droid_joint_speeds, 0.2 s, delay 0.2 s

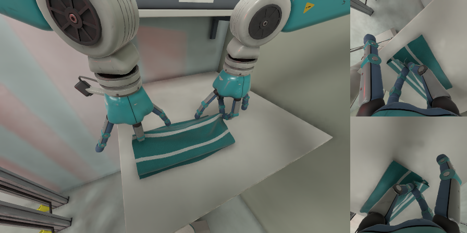R joints 73 47 -88 108 -108 73 73, 413 -175 73, 7 -3 -100, -99 -12 -6, 0, tips 0 5 119, 75 0 121, 0 18 119, -76 0 121. L joints 84 29 -95 111 -106 71 125, 345 58 82, 7 2 -100, 92 39 7, 0, tips 0 6 125, 83 0 119, 0 -7 125, -75 0 122. Torso joints 497. Base. Head -6 42. Camera 160 -9 297, 74 -8 -67, -10 -99 0

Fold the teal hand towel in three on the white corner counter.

[-0.08, -0.18, -0.02, -0.39, 0.05, -0.10, -0.23, 1.00, 0.000, 0.000, 0.000, 0.000, 0.000, 0.000, 0.000, 0.000, 0.000, 0.000, 0.000, 0.000, -0.05, -0.04, -0.12, -0.29, 0.07, -0.18, -0.24, 1.00, 0.000, 0.000, 0.000, 0.000, 0.000, 0.000, 0.000, 0.000, 0.000, 0.000, 0.000, 0.000, -0.002, 0.000, 0.000, 0.00, 0.00, 0.00]
